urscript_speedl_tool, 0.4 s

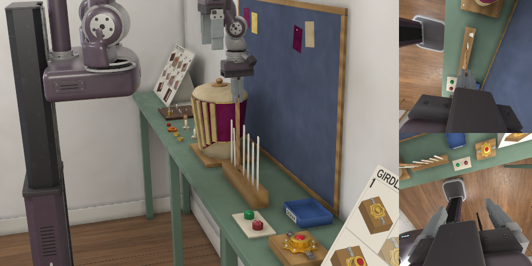R 25 201 1414, 0 100 0, 22 0 -98, 94. L 106 429 1745, 0 100 0, 97 0 26, 4. Base. Camera 726, -1 30 96, 100 3 0

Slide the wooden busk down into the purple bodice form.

speedl(in_tool([-0.001, 0.001, 0.000, 0.00, 0.00, 0.00]), a=5) # right
rq_move(0) # right
speedl(in_tool([0.110, -0.112, -0.154, -0.08, 0.00, 0.00]), a=5) # left
rq_move(255) # left
set_base([0.000, 0.000, 0.000])
